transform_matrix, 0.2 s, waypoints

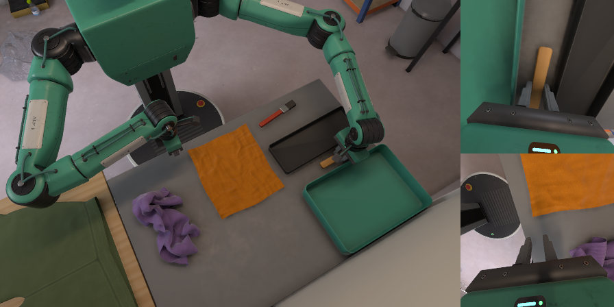R 398 -72 825, 0 0 -100, 100 -5 0, 24. L 683 428 775, -12 0 -99, -99 0 12, 23. Base. Camera 899 -113 1767, -38 19 -91, 49 87 -2
right matrix: 0.050 0.999 0.000 0.398 0.999 -0.050 -0.004 -0.072 -0.004 0.000 -1.000 0.825; gripper: 0.024
left matrix: 0.002 -0.993 -0.118 0.683 -1.000 -0.003 0.002 0.428 -0.002 0.118 -0.993 0.775; gripper: 0.023
base: 0.000 0.000 0.000

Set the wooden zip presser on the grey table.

right matrix: 0.050 0.999 0.000 0.399 0.999 -0.050 -0.004 -0.072 -0.005 0.000 -1.000 0.825
left matrix: 0.002 -0.993 -0.119 0.684 -1.000 -0.002 0.000 0.427 0.000 0.119 -0.993 0.778; gripper: 0.020
